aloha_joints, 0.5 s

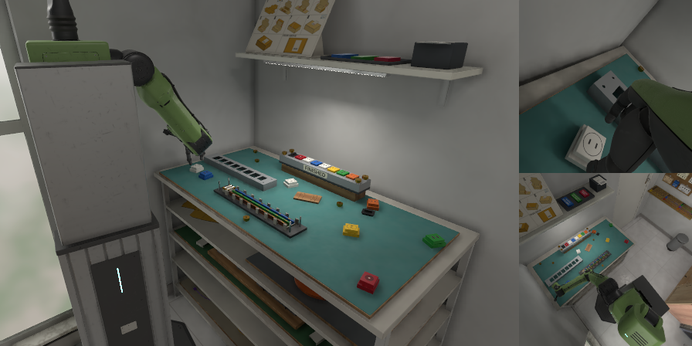R joints 1 36 90 -80 68, 435 -483 889, -6 -4 -100, 41 -91 1, 38, tips 15 10 124, 15 83 125, 6 43 74, -10 40 66. Torso joints 830. Base. Camera -1023 63 1483, 78 -49 -40, -53 -85 1
[0.024, 0.630, 1.577, -1.397, 1.181, 0.40, 0.015, 0.010, 0.124, 0.015, 0.083, 0.125, 0.006, 0.043, 0.074, -0.010, 0.040, 0.066, 0.830, 0.000, 0.000, 0.000]

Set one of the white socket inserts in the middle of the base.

[0.006, 0.609, 1.502, -1.271, 1.218, 0.39, 0.015, 0.010, 0.124, 0.016, 0.083, 0.126, 0.006, 0.043, 0.074, -0.010, 0.040, 0.066, 0.830, 0.000, 0.000, 0.000]
